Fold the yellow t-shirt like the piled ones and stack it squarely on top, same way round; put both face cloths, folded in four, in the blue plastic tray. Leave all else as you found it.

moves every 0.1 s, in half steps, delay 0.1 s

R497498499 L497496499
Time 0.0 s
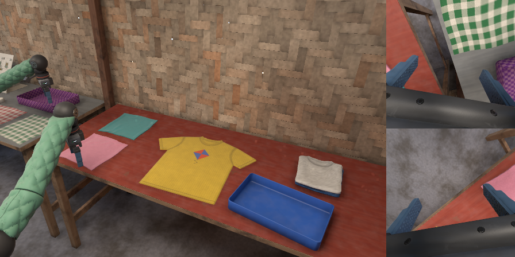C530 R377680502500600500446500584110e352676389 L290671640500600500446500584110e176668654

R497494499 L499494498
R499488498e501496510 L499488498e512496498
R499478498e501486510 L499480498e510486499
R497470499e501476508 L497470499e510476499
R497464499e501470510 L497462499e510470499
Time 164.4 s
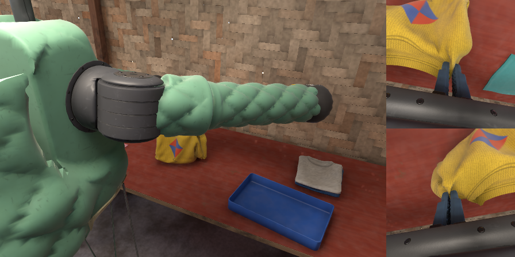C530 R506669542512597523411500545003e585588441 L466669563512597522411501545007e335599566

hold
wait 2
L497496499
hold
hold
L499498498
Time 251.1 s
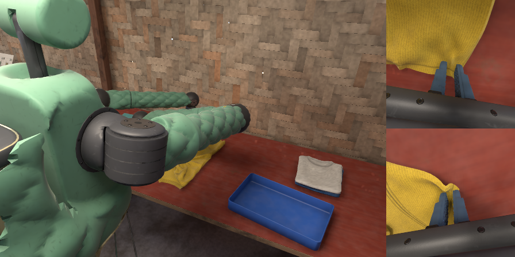C530 R438717557500600501415499552010e539625489 L499717616500600500415501552015e386637562

R506504494500500500495 L504504494
L504502494501500502495
hold
hold
hold
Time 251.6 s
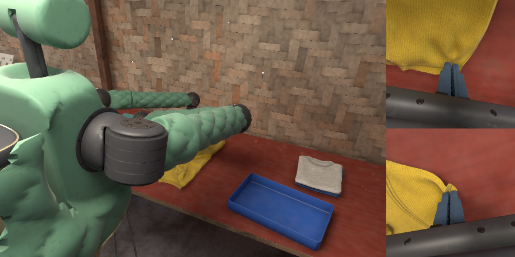C530 R439717556499600501415499552002e539625489 L500717616500600500415500552002e387637562

R504494494497500499500 L501496496
R508484493 L502490495501500497500
R512470492 L503486497
R513460489499500498500 L503480497
R517456488 L503480497
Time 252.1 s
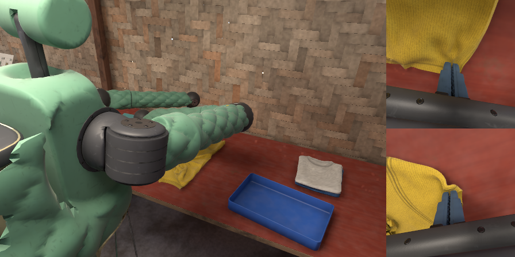C530 R441713555500600499415500552002e541623488 L500716615501600500415500552002e386637562

R516456486 L502482495
R518460485 L502486495
R522464484 L505488496
R524466483501500502500 L506490498501500502500
R524470483 L507490495
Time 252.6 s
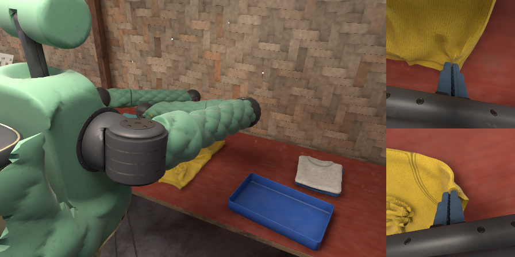C530 R446703552501600499415501552002e547617486 L501712615501600500415500552002e386636562

R523472481502500506500 L507488495501500504500
R523474481505500507500 L507488495505500507500
R527474480505500509500 L509488495505500507500
R527474480505500509500 L510488492505502507500
R529478479505500509500 L512488492505500507500
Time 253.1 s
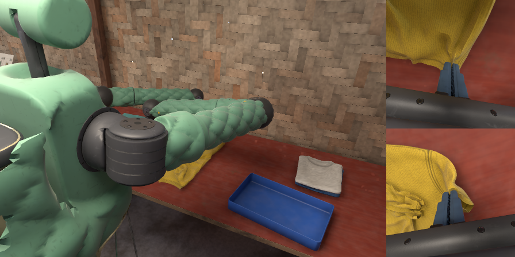C530 R452697548495600503415494552002e556614479 L503710615496600503415495552002e389634562

R531480479505500509500 L512490492505500509500
R533480478503500509500 L514490493503500508500
R532482476503500509500 L514490491503500508500
R525486481505500507500 L512492492504500505500
R518492485 L506494494504500505500
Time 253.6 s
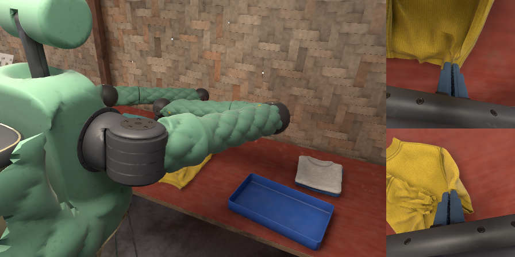C530 R460692543486599507416485551002e567613468 L507708613489599506415488552002e396632561

R508496493501500502500 L503496497
hold
R497498499
L497496499
hold
hold
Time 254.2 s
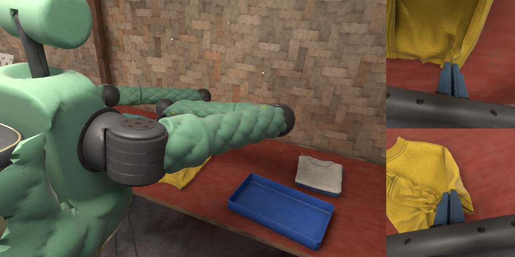C530 R462692542485599508416483551002e570614464 L508708613488599507416486552002e398632561

hold
R504498494501500502500 L501490497
R511498490501500504500 L503484497
R520498485504500505500 L506476498
R521496482504500505500 L508474497501500502500
R525498481504500505500 L509474497e538486493
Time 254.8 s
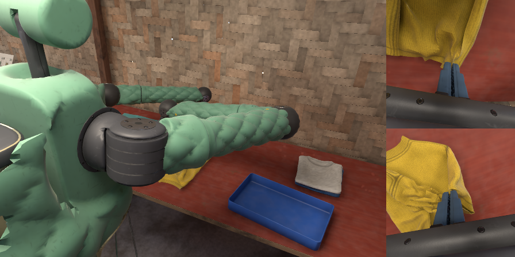C530 R465692540482598509416480551002e573614461 L509705613488599507416486552002e398631561

R523498481504500505500 L509476495501500504500
R523500481503500508500 L508480497
R521498482503500508500 L509482495
R521498482504500505500 L509488495503500501500
R519498483504500505500 L509492495503500503500
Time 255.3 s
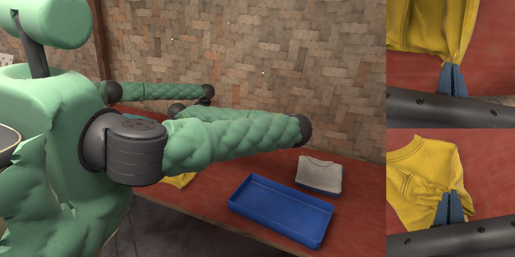C530 R472692535477597512418474550002e579616451 L511701612486599508416484552002e401627561

R519502483505500507500 L509496495504500505500
R520506485505500507500 L511496494505500507500
R518510485503500508500 L511498494505500507500
R518512485503500508500 L510498492505500507500
R516514484504500505500e513510470 L510498492503500508500
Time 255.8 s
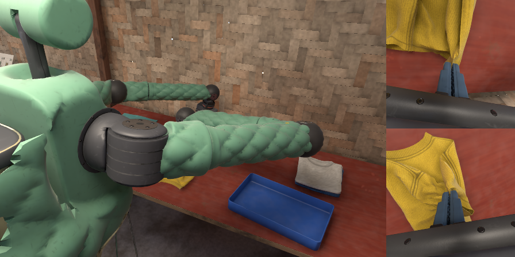C530 R478694531471594515420467549002e585618440 L515700611480597511417477551002e407626560

R516516484504500505500 L511500494503500508500
R518518485505500507500 L512502492505500507500
R516518486505500507500 L510504492505500507500
R513514489502500506500 L508502493504500505500
R507510491501500504500 L506502494
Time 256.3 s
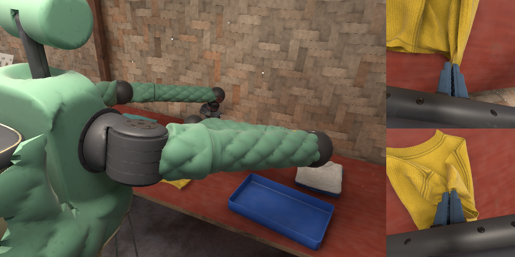C530 R482698527465592519422461548002e588620431 L518702609474596514419470550002e415625556

hold
R497500499
L497496499
hold
hold
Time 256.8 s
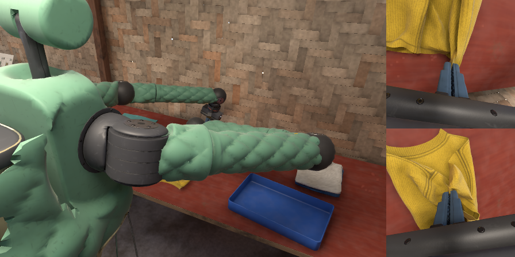C530 R483700527464591519422459548002e589622428 L519702609474595515419470550002e416626556

hold
hold
hold
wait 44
R501502496501500502500 L499502496501500504500
R504508494501500504500 L501506496504500505500
